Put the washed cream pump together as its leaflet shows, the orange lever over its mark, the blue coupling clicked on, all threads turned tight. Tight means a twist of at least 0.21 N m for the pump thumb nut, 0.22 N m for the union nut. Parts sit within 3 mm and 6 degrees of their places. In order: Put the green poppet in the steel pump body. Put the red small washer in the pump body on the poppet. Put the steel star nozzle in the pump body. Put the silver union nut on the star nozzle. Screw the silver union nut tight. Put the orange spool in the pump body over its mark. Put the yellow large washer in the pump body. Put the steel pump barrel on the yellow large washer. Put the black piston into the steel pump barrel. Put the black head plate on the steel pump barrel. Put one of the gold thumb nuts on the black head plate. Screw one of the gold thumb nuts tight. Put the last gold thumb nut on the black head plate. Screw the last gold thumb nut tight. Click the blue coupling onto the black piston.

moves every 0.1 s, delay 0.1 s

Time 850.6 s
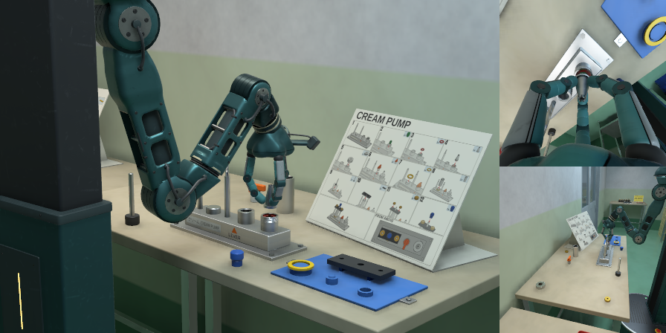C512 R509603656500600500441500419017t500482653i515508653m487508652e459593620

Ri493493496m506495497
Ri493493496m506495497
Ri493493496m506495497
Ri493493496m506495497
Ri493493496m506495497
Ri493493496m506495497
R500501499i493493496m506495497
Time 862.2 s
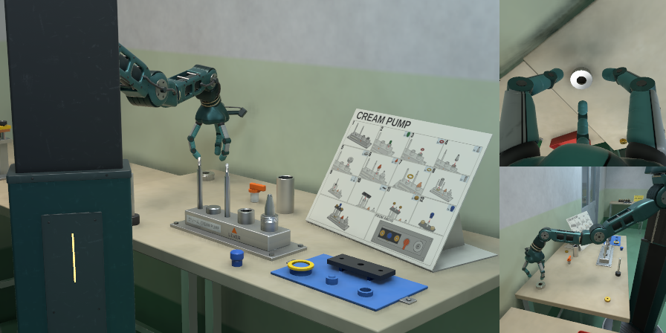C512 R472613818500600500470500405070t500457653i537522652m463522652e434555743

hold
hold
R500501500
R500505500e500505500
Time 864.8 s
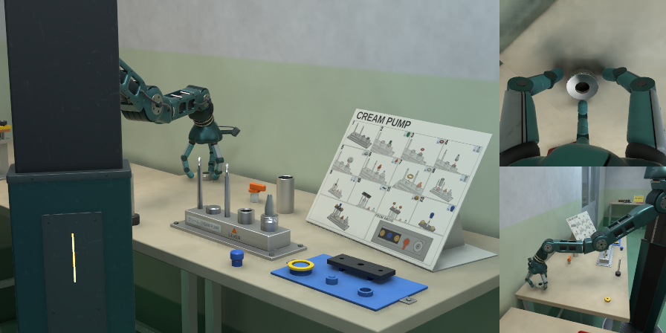C512 R466627817500600500469500405070t500457653i537522652m463522652e431564742

hold
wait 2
Rt500505500i496498500m504498500
hold
Rt500505500i496497500m504498500
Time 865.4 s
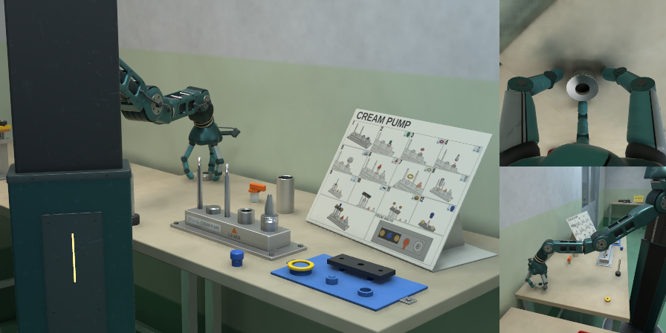C512 R466627817500600500469500405068t500458653i537521652m463521652e431564742

Rt500505500i496497500m504497500
Rt500505500i496497500m504497500
Rt500505500i496497500m504497500
Rt500505500i496497500m504497500
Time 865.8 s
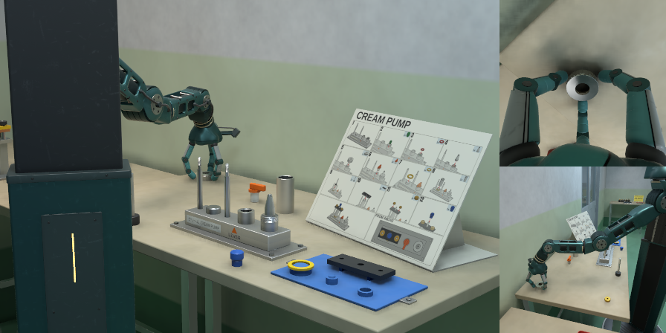C512 R466627817500600500469500405055t500465653i531518652m468518652e431564742

Rt500501500i496497500m504497500
Ri496497500m501499500
Rt500504499i496498499m504498499
Rt500510497i492495497m509495497
Rt500513495i487492494m514492494
R500498500t500512496i486492494m514491494
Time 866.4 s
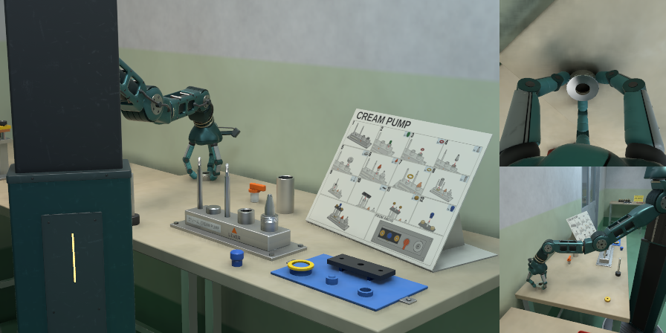C512 R466627817500600500469500405048t500468653i528516653m472516653e431564742

R500494499
R503489495m513492495
R508486488
R513483479
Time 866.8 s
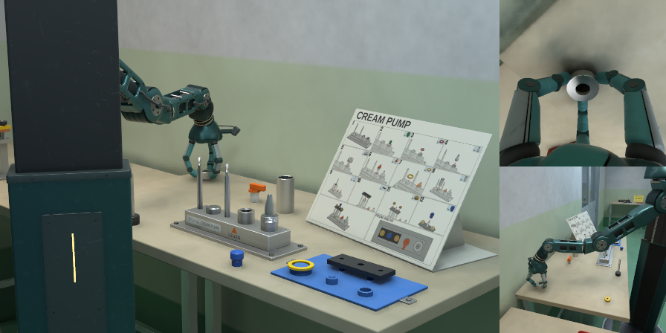C512 R467625816500600500469500405046t500469652i527516652m472516652e431565741

R518482470500501500500
R522482462499502500500
R524483457499503500500
R525484455500503500500
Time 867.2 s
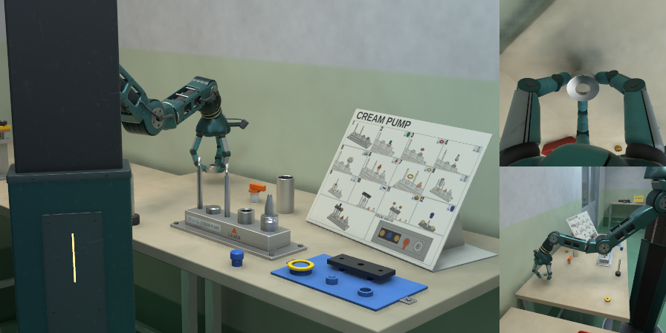C512 R474618805500600500468500405046t500469652i527516652m472516652e433572733

R525485454500504500500
R523486454499504500500
R523487453499504500500
R522488452499504501500
